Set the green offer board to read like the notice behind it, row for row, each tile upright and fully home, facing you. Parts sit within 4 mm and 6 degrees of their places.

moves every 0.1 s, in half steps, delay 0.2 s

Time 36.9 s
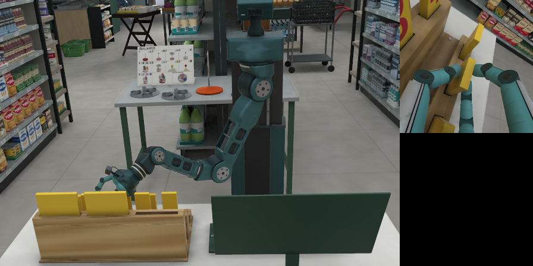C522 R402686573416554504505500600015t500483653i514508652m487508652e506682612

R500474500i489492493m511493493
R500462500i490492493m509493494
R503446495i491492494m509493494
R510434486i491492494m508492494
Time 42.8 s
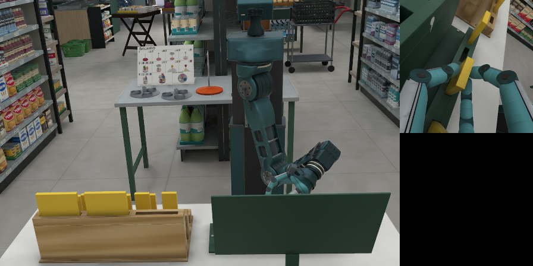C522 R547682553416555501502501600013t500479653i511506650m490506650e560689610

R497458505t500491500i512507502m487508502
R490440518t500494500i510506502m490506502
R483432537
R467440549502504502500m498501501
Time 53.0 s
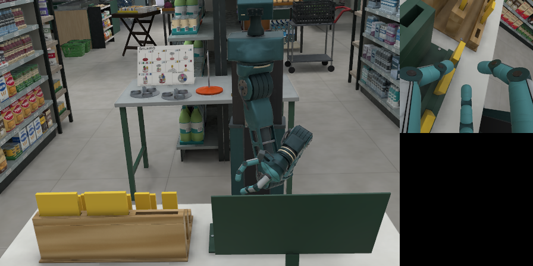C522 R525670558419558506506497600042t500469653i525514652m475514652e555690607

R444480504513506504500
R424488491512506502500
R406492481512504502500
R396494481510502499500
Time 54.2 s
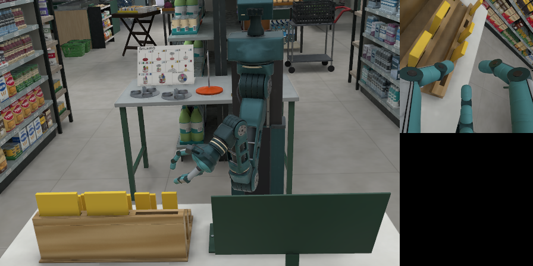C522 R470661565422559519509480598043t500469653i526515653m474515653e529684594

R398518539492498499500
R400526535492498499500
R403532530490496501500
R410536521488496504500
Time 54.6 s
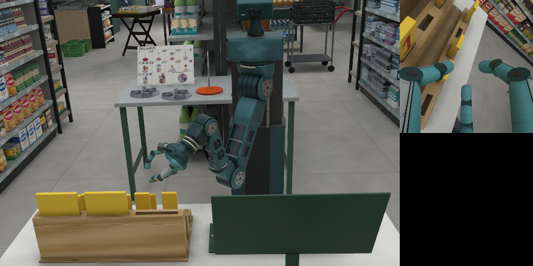C522 R448665573423562515507485599043t500469653i526515653m474515653e517684602

R419540510486498504500
R434542493486498504500
R453544482489498506500
R473544480491500505500
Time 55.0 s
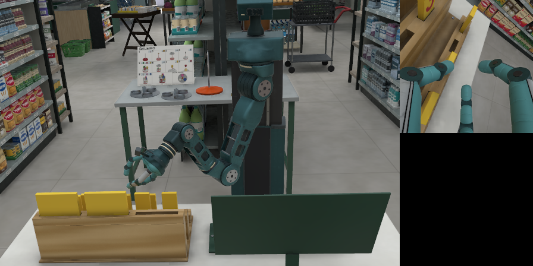C522 R431671576422562509506492600043t500469653i526515653m474515653e512685610

R488540484494500503500
R497524490
hold
hold
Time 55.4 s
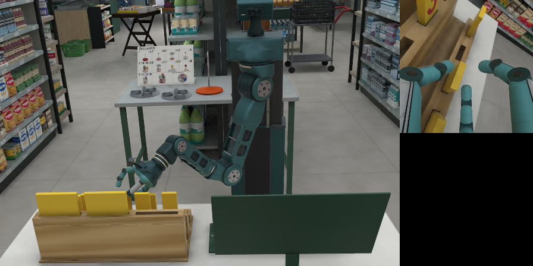C522 R423680573421561505506499600043t500469653i526515653m474515653e515687613

R500500500
R500502500t500503500i497498500m503498500
R500514500t500509500i492495500m507496500
R500526498498500500500t500513500i489494500m511494500
R500524498t500513500i489494500m511494500
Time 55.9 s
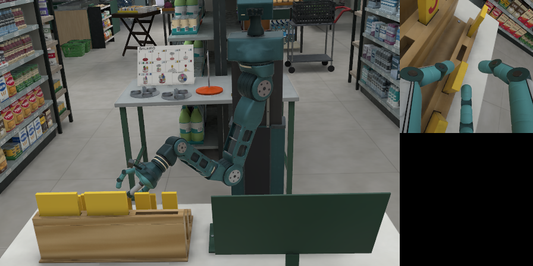C522 R423682572420560504505500600040t500471653i525514653m476514653e515687613

R500516500t500508497i490494496m510494496
Rt500501499i498499499m502499499
R500504500t500507497i493496497m506497497
Rt500517493i485491492m515491492
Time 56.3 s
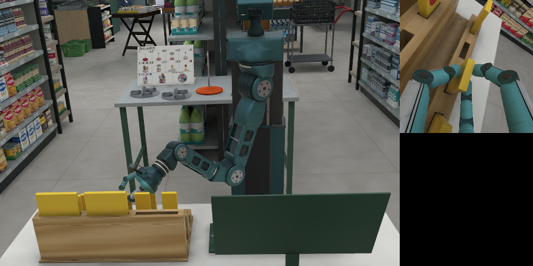C522 R423686572420560504505501600017t500483653i515508653m486508652e518688615

Rt500525487i475485483m525485483
R500496500t500526486i475485482m525485483
R500486500t500523488i482489487m518489487
R500472500t500522489i488492492m512492492
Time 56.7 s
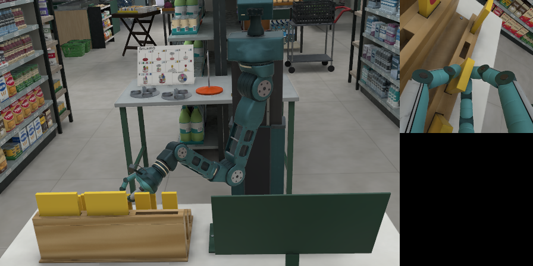C522 R423686572420560504505500600009t500482653i509505650m491505650e518688615

R502458500t500520490i493494495m507494495
R505448493t500518492i496495497m504495497
R512442484t500516492i498495498m501495498
R528438468502502502500t500516493i500495499m500495499
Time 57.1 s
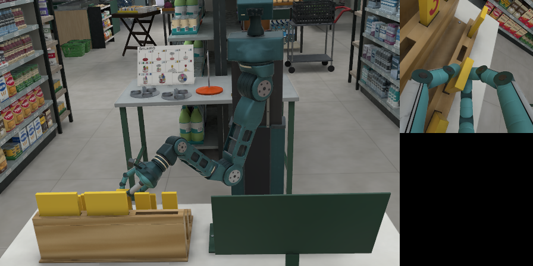C522 R423679572420560504505500600007t500481654i507504650m493504649e515687613

R546434455t500515493i501495499m498495499
R566438450500502502500i502495500m498495500
R579444456501502504500t500514494i502496500m497495500
R588452467501504504500i502496500m498496500
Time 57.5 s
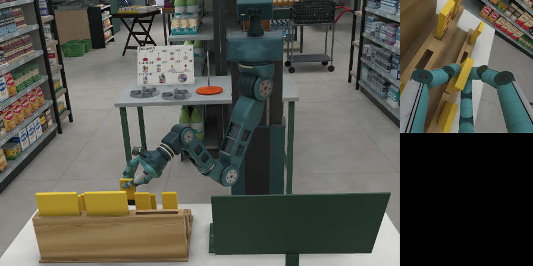C522 R431666565420560505506500600009t500481654i508505650m492505650e511683606

R596462476i502496500m498496500
R598468482502502502500i502496500m498496500
R601472484t500513494i502496500m498496500
R601474486504502501500i502496500m497496500
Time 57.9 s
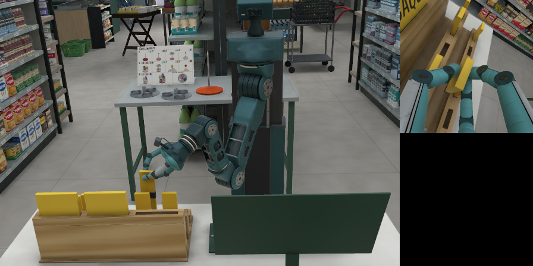C522 R450656558419558507508499600009t500481654i508505650m492505650e516682596

R601474486504502501500i502496500m497496500
R600472482506502501500i502496500m497496500
R600472476506500501500t500512495i495497497m504497497
R598476466505498503500
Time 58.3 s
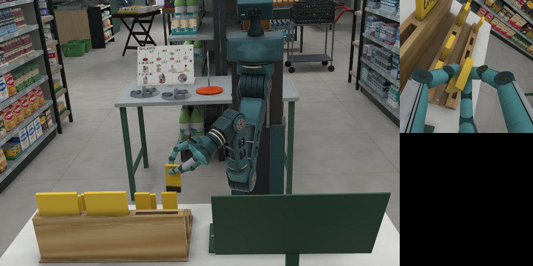C522 R469651555418556508509498600009t500481654i508505650m492505650e526681588

R597480460501496504500
R595488456496496503500t500513494m505497497
R594494454496496503500i495497496
R594500454496496503500
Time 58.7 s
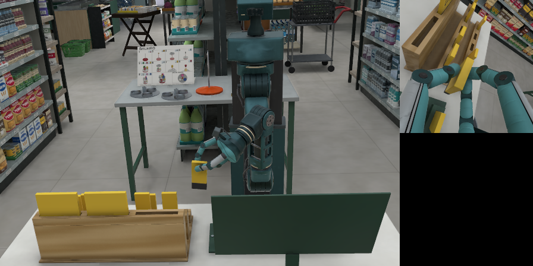C522 R490646549417554509507495600009t500481654i508505650m492505649e541677579

R594504454496496501500t500514494i494497496m506497497
R590508455496496501500i493496496m507496496
R585512456t500515493i492495495m508496495
R566518466498498500500
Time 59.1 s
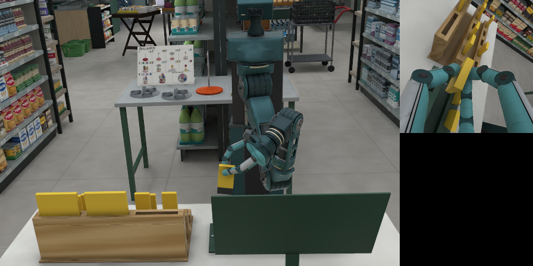C522 R514646538416553504504499600008t500481654i508505649m492505649e555676578

R545524477498498500500m507496496
R521520489
R506510497
hold
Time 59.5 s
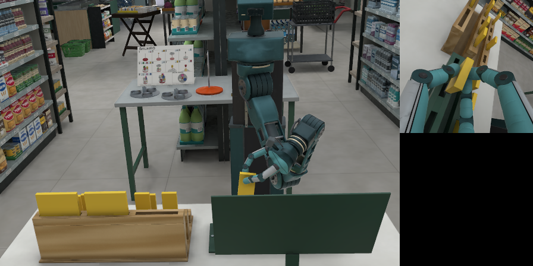C522 R526649531415553503503500600008t500481654i508504649m492504649e562675580

hold
R498500500493494497500
R498500500489490495500
R498502500492492497500
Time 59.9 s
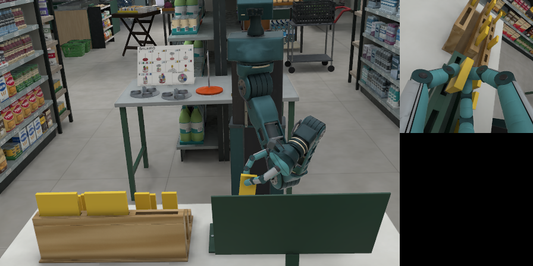C522 R527651531415553502503500600008t500481654i508504649m492504649e563675581

R500506500
R504512499
R506518499
R498520500501500492500
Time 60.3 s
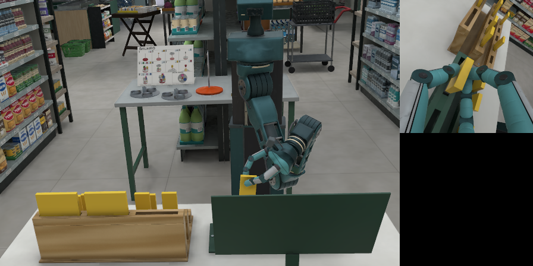C522 R526652531416555495498506600008t500481654i508504649m492504649e562677583

R488520502500500484500
R488522500498500486500
R494526501i493496496
R500518500
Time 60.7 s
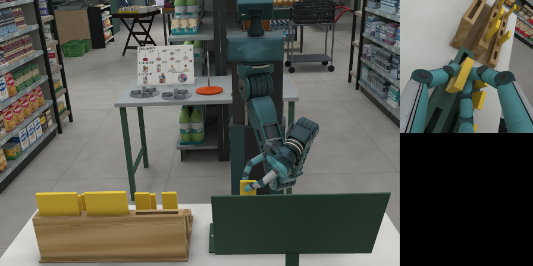C522 R526656531420560495498506600008t500481654i508504649m492504649e560678584

hold
hold
hold
Rt500511495i495497497m505497497
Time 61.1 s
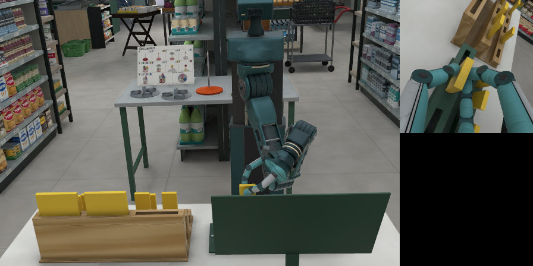C522 R526659531421561495498506600008t500481654i508504649m492504649e559680586

R500498500t500504499i498499499m502499499
Rt500499500i501500500m499500500
Rt500499500i501501500m499501500
R498498500t500499499i502501500m498501500
R498494500t500498499i503502500m497502500
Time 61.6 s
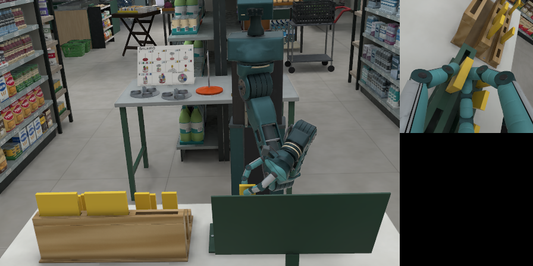C522 R526659531421561495498506600010t500478654i508505650m492505649e559680586

R498476502t500496499i507504501m493504501
R497458505502500500500t500491499i513507502m487508502
R490450516504500501500t500493499i514508502m486508502
R478450529505500505500i510506502m490506502
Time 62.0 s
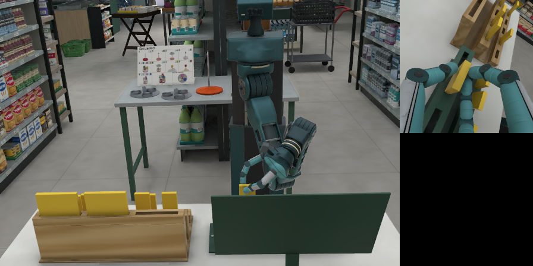C522 R525655531421561495498506600020t500475653i513507650m487507650e559679584

R460462546505498507500i506503501
R441476557507498509500m497502501
R423490552512498510500
R408498537514500510500
